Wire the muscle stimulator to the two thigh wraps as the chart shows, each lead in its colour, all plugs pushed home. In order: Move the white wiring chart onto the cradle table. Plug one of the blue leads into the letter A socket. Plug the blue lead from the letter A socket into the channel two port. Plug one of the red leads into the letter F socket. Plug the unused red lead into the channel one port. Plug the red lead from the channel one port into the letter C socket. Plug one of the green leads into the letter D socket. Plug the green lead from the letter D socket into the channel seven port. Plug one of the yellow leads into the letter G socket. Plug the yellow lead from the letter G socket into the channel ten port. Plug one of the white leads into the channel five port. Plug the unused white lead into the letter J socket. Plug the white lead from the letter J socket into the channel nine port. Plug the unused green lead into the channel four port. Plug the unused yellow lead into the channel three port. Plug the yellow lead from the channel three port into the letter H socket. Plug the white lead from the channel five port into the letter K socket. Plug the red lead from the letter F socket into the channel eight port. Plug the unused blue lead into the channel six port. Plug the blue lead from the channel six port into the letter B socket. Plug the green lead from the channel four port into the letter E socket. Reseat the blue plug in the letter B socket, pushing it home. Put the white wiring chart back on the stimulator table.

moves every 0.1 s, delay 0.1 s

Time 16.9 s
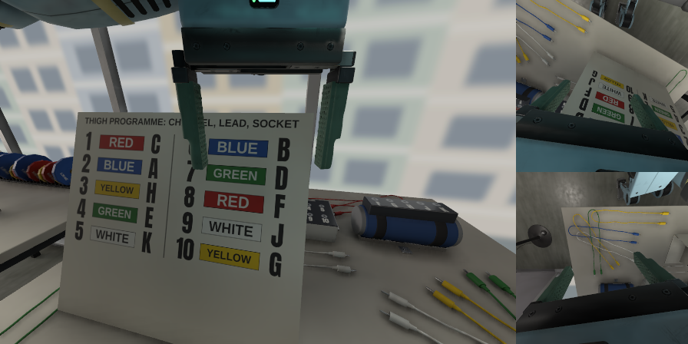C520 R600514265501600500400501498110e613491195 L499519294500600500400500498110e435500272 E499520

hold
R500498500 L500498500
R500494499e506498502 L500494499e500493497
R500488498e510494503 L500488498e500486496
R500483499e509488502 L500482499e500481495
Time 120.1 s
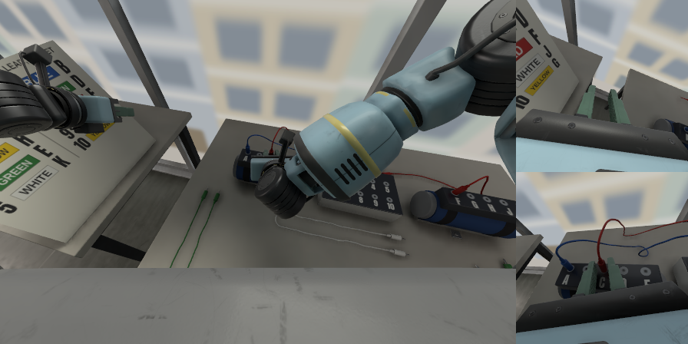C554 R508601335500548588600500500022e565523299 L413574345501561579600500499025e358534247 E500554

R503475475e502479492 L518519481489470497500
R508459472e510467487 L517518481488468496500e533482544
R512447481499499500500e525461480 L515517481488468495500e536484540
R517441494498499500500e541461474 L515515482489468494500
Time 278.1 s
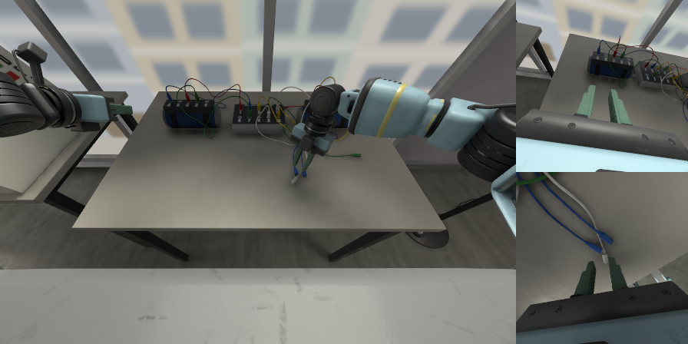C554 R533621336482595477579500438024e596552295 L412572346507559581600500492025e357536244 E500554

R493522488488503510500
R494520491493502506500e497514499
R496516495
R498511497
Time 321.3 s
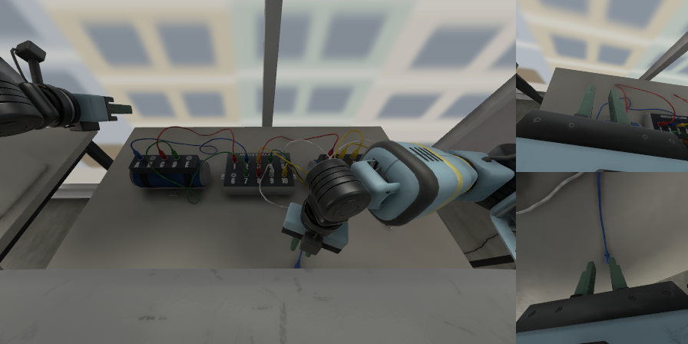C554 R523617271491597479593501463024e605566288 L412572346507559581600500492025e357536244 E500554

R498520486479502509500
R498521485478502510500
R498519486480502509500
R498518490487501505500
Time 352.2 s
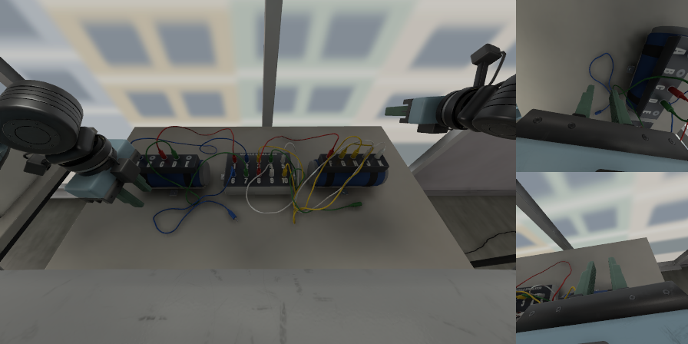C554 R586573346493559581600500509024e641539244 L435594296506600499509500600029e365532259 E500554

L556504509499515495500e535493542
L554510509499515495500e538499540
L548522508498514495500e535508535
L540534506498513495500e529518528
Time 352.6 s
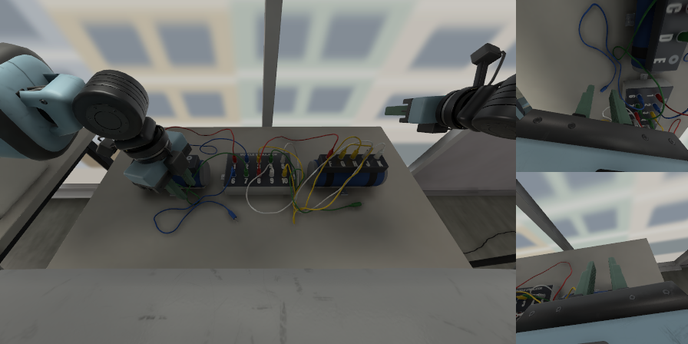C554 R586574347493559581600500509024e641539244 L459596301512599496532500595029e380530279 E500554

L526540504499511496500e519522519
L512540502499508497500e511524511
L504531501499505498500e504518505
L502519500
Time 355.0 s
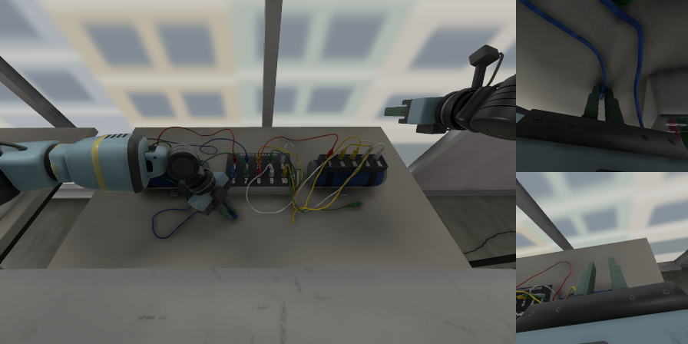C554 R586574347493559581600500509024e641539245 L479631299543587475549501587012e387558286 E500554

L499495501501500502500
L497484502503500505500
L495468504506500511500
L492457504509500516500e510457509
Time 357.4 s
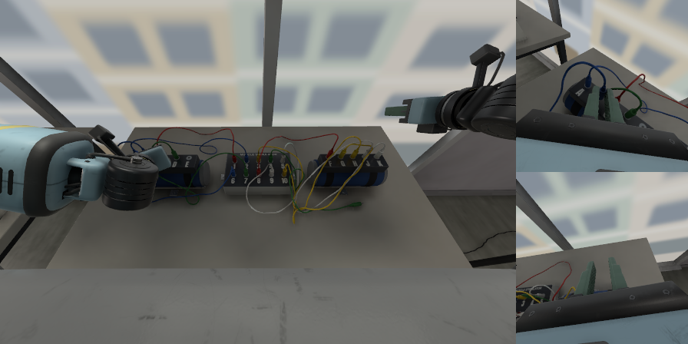C554 R586574347493559581600500509024e641539245 L421595329456549575586500551012e378532277 E500554

L499502500
hold
hold
hold
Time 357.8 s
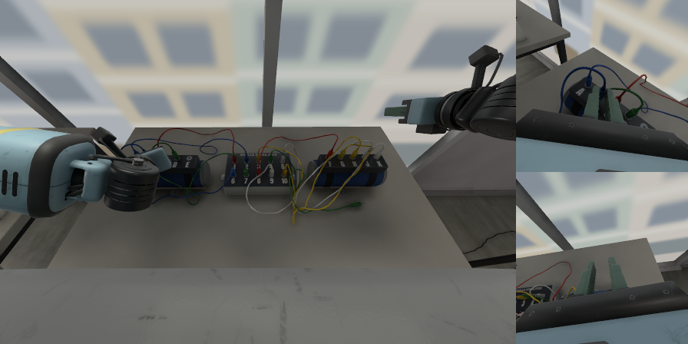C554 R586574347493559581600500509024e641539245 L421595329455549575586500551012e378532277 E500554

hold
hold
hold
hold
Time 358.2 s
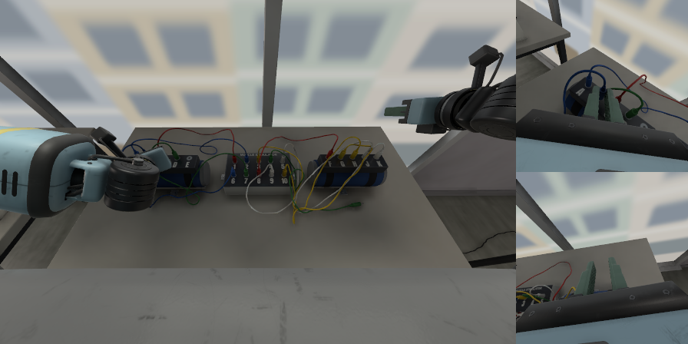C554 R586574347493559581600500509024e641539245 L421595329455549575586500551012e378532277 E500554

hold
hold
L500501503501500501500
L499501507502500501500
L497501509
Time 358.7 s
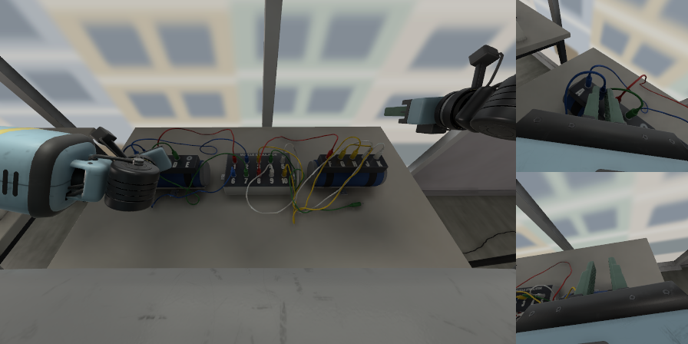C554 R586574347493559581600500509024e641539245 L421595329455549575586500551012e378532277 E500554

L495501509e495506497
L496501506e496510496
L498502503e497510498
L499503502
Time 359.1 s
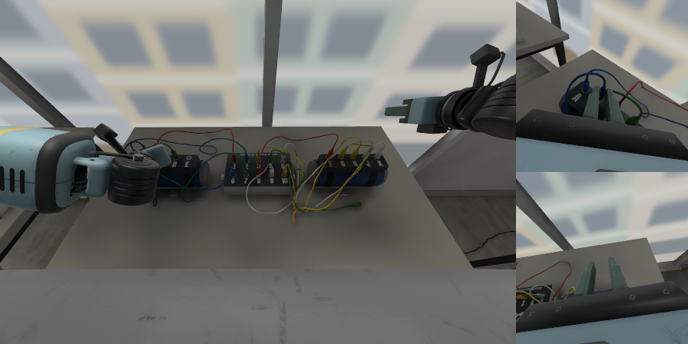C554 R586574346493559581600500509024e641539244 L419595332455548575586500551012e377534276 E500554

L499505501
L500505501
L500506500
L500510500
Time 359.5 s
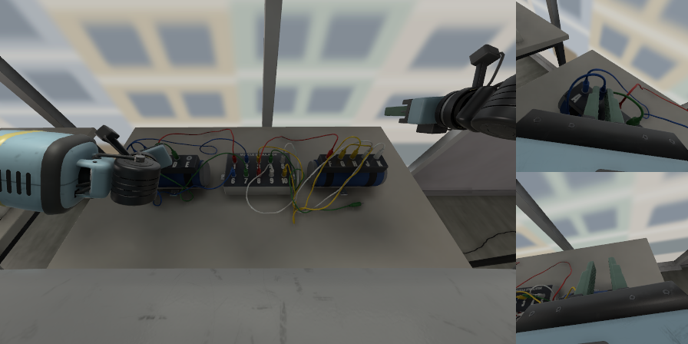C554 R586574347493559581600500509024e641539245 L419597333455547576586500551012e377536277 E500554

L500514501
L500513501
L500514501
L500514501
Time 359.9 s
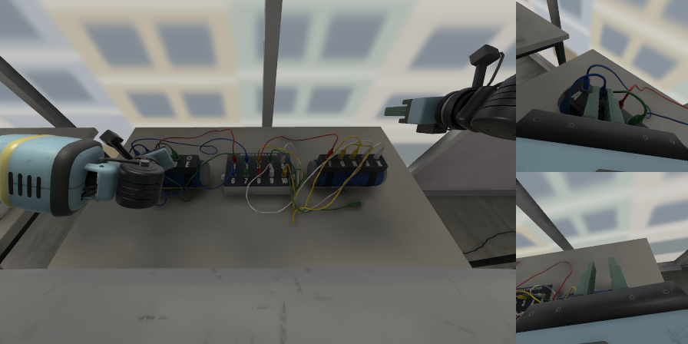C554 R586574347493559581600500509024e641539245 L419599333454546576586500551012e378538278 E500554

hold
hold
hold
hold
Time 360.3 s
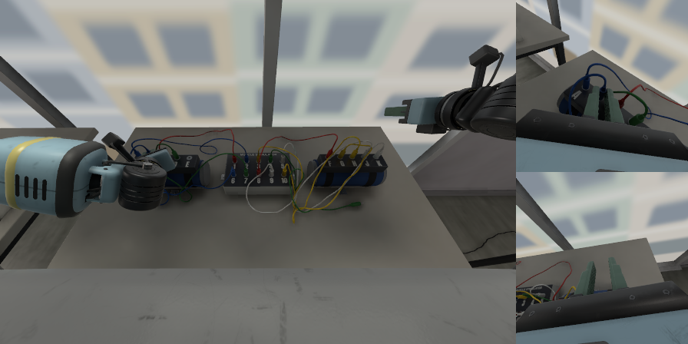C554 R586574347493559581600500509024e641539245 L419599333454544577586500552012e378539279 E500554

hold
L499505501497500499500
L499499501
L500498501
hold
L500498501501500500500
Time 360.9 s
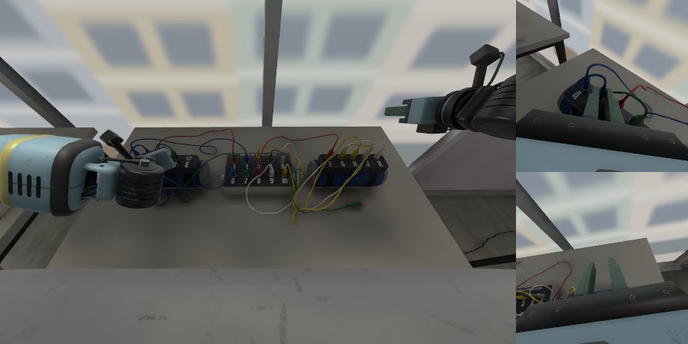C554 R586574346493559581600500509024e641539244 L419599333454547575586501552012e378538277 E500554

hold
hold
L500498500501500500510
hold
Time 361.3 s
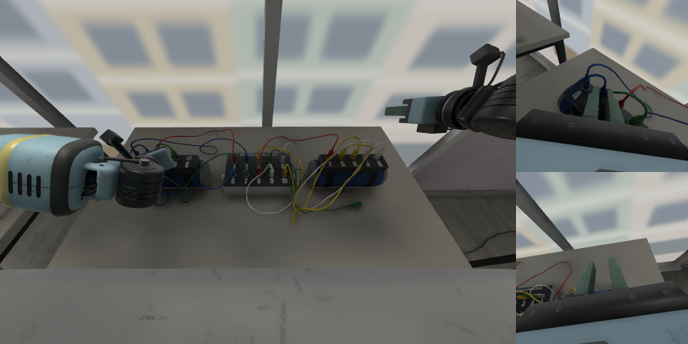C554 R586574346493559581600500509024e641539244 L419599333454547575586500552012e378538277 E500554

hold
hold
L503498497
L506495491
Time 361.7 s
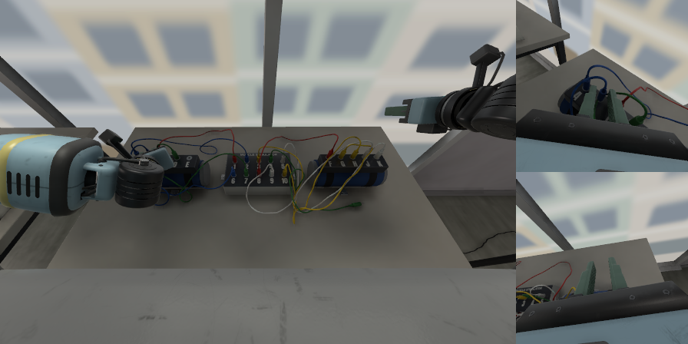C554 R586574346493559581600500509024e641539244 L419599333454547576585500552022e377538277 E500554

L508485487496500498500
L508472486490500495500
L500467490484499492503
L488471498479499488500
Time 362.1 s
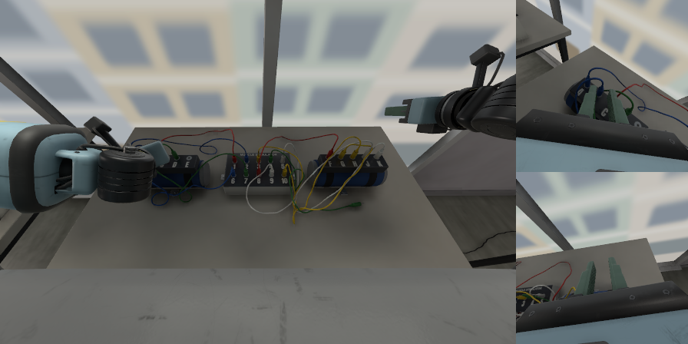C554 R586574346493559581600500509024e641539244 L422590328457556571586501552022e376534275 E500554

L478477504476500485500
L473485506475500484500
L471490507475500485500e487497478
L469491507474500485500e493497487
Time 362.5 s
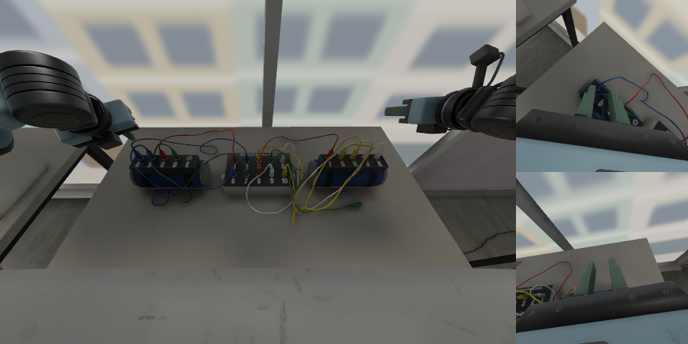C554 R586574346493559581600500509024e641539245 L413581329472585544585501552025e366529261 E500554

L469492507476500486500e498499496
L471492507480500487500e501500502
L476494506485500491500e503499505
L483495504491500495500
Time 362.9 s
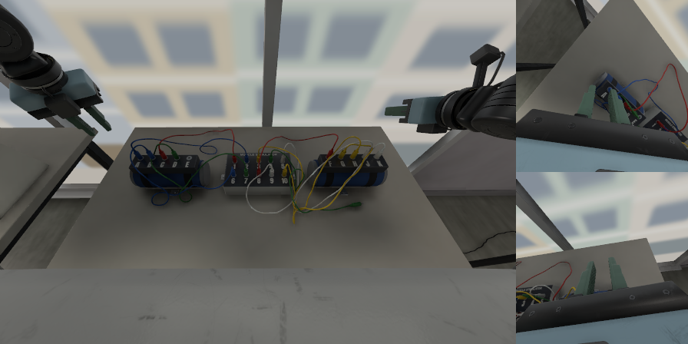C554 R586574346493559581600500509024e641539244 L399577332492599514585500552025e365528258 E500554

L490498502496500498500
hold
L499500500500500500500
hold
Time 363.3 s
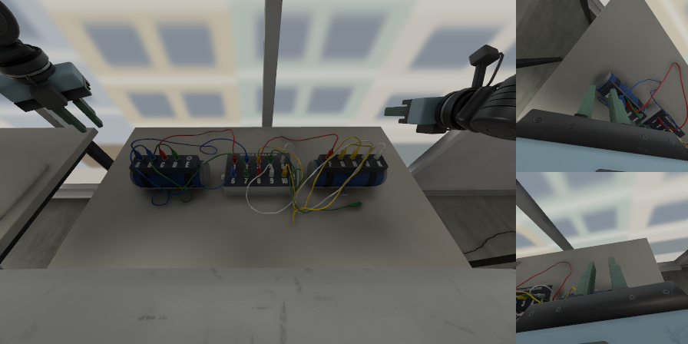C554 R586574347493559581600500509024e641539245 L396576333496600508585499552025e366528259 E500554

hold
B499499500
B497496500
B494491500
B491485500
B489480500
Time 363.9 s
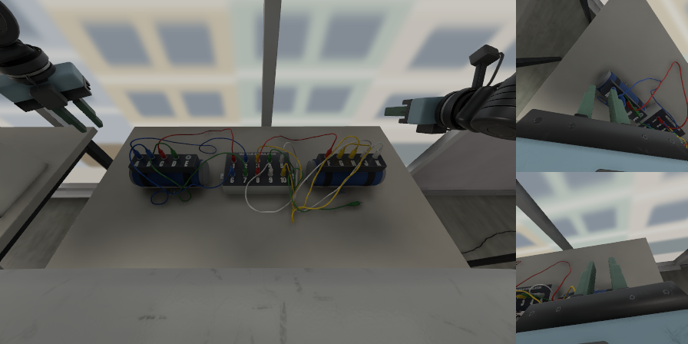C554 R586574346493559581600500509024e641539244 L396576333496600508585499552025e366528259 E500554

B486477500
B484474500
B482470500
B480467500
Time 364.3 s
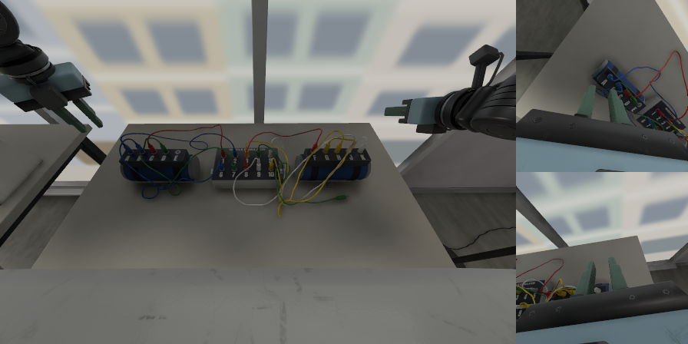C554 R586574346493559581600500509024e641539244 L396576333496600508585500552025e366528259 E500554

B479465500
B478464500
B478464500
B478464500
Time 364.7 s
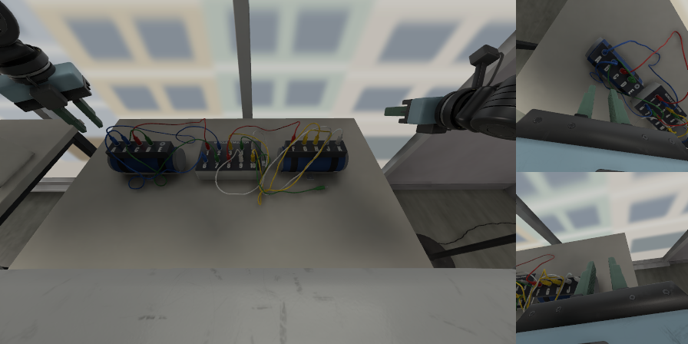C554 R586574347493559581600500509024e641539245 L396576333496600508585500552025e365528259 E500554

B479464500
B479465500
B480468500
B482470500
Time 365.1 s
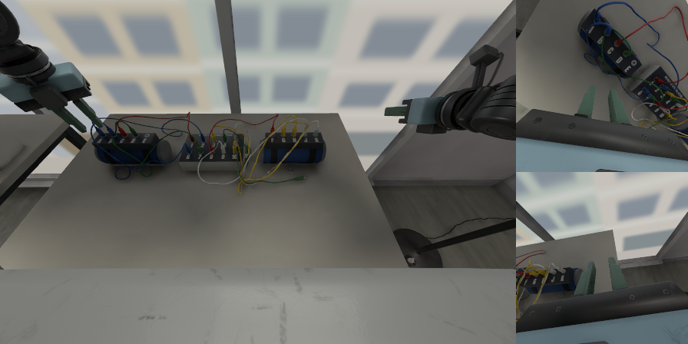C554 R586574347493559581600500509024e641539244 L396576333496600508585500552025e365528259 E500554

B484473500
B486477500
B488481500
L499501500 B491485500
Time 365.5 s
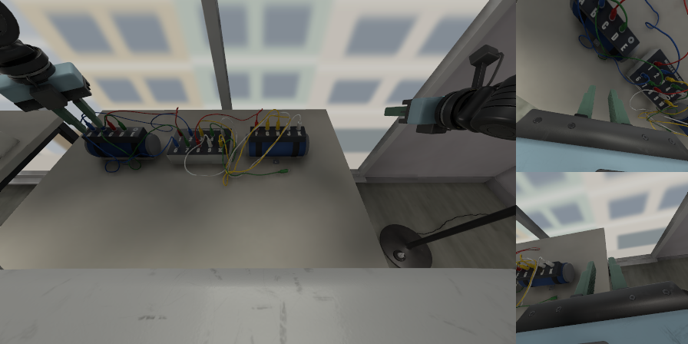C554 R586574347493559581600500509024e641539245 L396576333495600508585500552025e365528259 E500554

B494490500
B497495500
hold
hold
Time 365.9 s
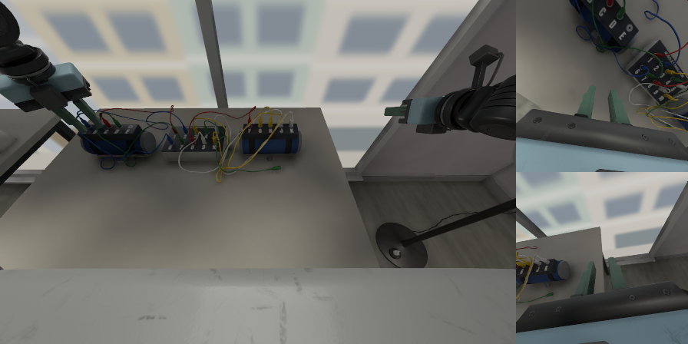C554 R586574347493559581600500509024e641539245 L396576333495600508585500552025e365528259 E500554

hold
hold
hold
L509500501500499500500
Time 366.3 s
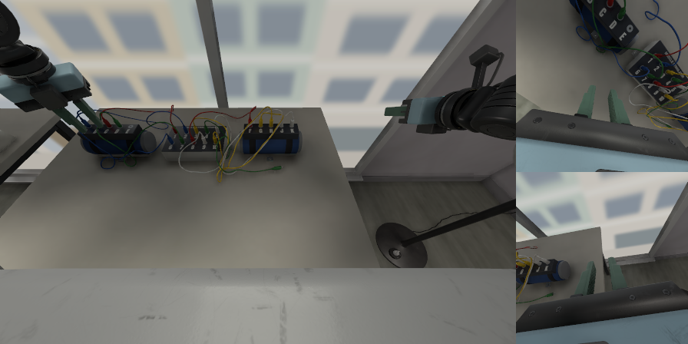C554 R586574347493559581600500509024e641539244 L396576333496600508585500552025e366528259 E500554

L521500501499497500500
L538500502498493499500
L551500503498490498500e520490524
L559501504498488498500e526489529
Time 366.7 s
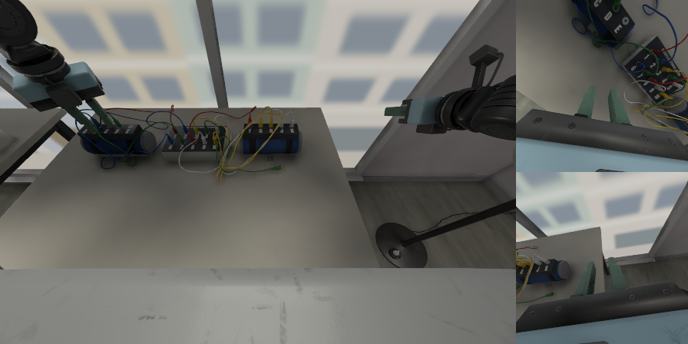C554 R586574347493559581600500509024e641539245 L405576334496600506582500557025e369527264 E500554

L561501504498486498500e529489529
L561501504497485497500e532490529
L560501503497484496500e534492528
L561500504497483496500e536493526
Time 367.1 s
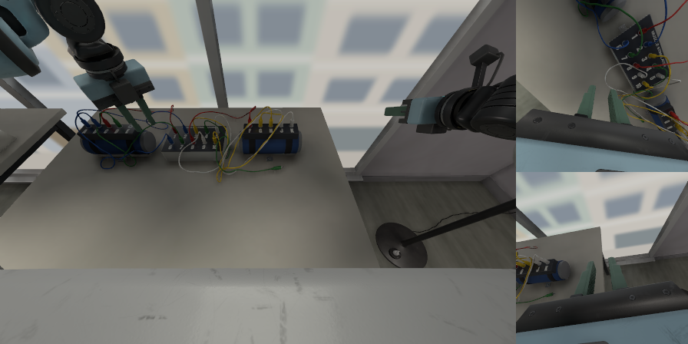C554 R586574347493559581600500509024e641539245 L431577336498600502569500572025e381522277 E500554

L560501504497482496500e537495524
L560500504498482496500e537496521
L560500504498482495500e539498520
L560500504498481495500e541498518
